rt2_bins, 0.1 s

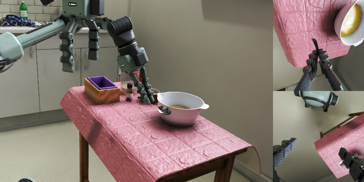R 474 85 288, 0 0 -100, 0 100 0, 116. L 592 324 137, 43 5 -90, 50 82 28, 6. Camera 736 -458 444, -21 92 -34, 97 25 7

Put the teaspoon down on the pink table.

0 128 128 128 128 128 128 0 128 120 113 114 129 119 255
